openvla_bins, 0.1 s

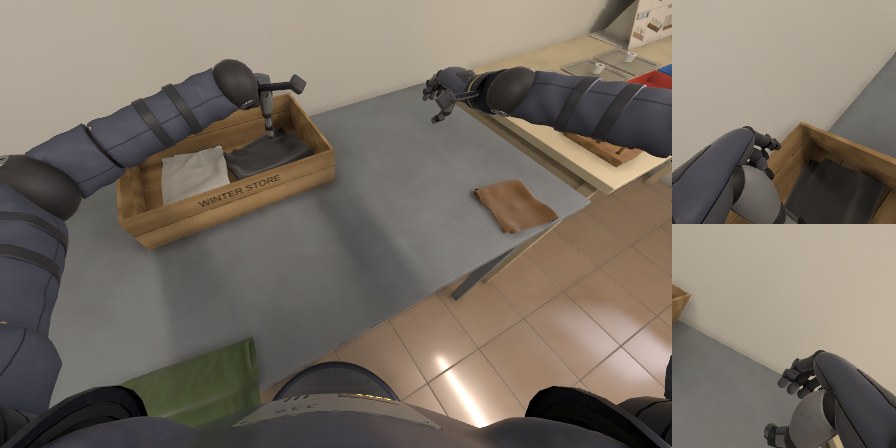R 233 -284 638, -11 16 98, -21 -97 14, 45, tips 15 17 125, 21 77 126, 4 77 126, -13 78 121, -27 80 110. L -164 -274 653, -1 29 96, 9 95 -29, 71, tips 15 11 123, 16 -105 124, 6 -43 74, -10 -40 66, -21 -39 60. Base. Head 0 55. Camera 552, 0 -57 -82

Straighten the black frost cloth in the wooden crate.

128 128 128 128 128 128 121 128 128 128 128 128 128 128 128 128 128 128 128 128 128 128 129 121 136 129 131 124 169 128 128 128 128 128 128 128 128 128 128 127 128 128 128 128 128 128 128 128 128
